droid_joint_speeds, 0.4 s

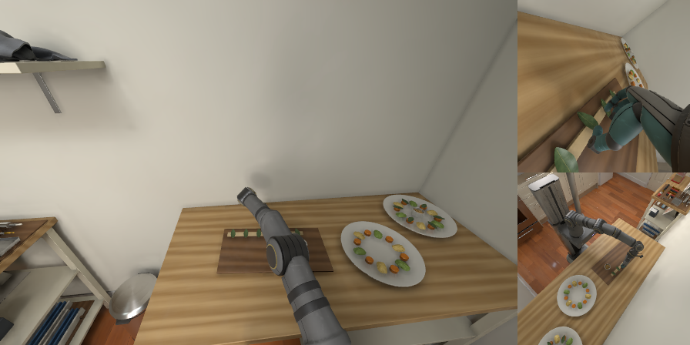R joints -10 70 13 37 133 -92 -75, 598 33 37, -15 -4 -99, 8 -100 2, 19, tips 13 17 90, 14 61 91, 5 37 62. Torso joints 533. Base. Camera 30 151 688, 85 -8 -52, -9 -100 0

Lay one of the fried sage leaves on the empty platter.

[-0.01, 0.00, 0.01, 0.02, 0.00, 0.01, 0.03, 0.77, 0.000, 0.000, 0.000, 0.000, 0.003, 0.000, 0.000, 0.000, 0.002, 0.000, 0.000, 0.000, 0.000]
